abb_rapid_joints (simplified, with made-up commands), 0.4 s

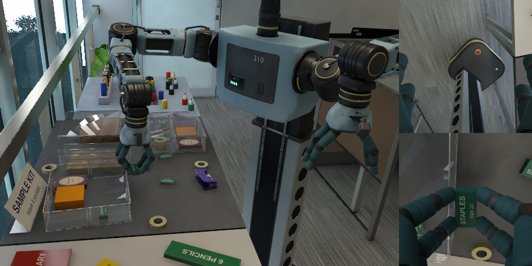R joints 97 36 -109 107 87 -75 -86, 451 -120 889, 6 -3 -100, -91 41 -7, 18, tips 19 -17 130, 19 17 130, -19 18 130, -19 -16 130. L joints 45 129 -33 135 -58 83 -30, 272 390 1063, 0 0 -100, 67 -74 0, 112, tips 19 66 131, 19 -66 131, -19 -66 131, -19 66 131. Torso joints 683. Base. Camera 985 691 1451, -63 -65 -42, -73 68 4
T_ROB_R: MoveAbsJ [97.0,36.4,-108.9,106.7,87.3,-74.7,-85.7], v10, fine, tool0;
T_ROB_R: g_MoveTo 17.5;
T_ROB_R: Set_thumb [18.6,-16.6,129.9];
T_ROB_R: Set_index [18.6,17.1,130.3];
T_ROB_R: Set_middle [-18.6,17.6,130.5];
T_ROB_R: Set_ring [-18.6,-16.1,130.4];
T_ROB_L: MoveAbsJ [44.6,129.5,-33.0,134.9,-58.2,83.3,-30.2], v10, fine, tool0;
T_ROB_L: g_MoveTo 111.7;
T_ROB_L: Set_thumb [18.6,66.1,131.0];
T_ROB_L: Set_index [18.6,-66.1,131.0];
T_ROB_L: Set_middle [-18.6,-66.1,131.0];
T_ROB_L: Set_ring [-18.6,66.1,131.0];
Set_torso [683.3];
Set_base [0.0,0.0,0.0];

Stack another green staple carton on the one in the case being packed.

T_ROB_R: MoveAbsJ [93.0,19.4,-106.0,73.3,93.0,-75.8,-98.2], v400, fine, tool0;
T_ROB_R: g_MoveTo 2.5;
T_ROB_R: Set_thumb [18.6,-7.4,126.9];
T_ROB_R: Set_index [18.6,1.1,124.3];
T_ROB_R: Set_middle [-18.6,0.7,123.9];
T_ROB_R: Set_ring [-18.6,0.1,123.9];
T_ROB_L: MoveAbsJ [44.8,129.6,-33.2,135.0,-58.1,83.3,-30.3], v10, fine, tool0;
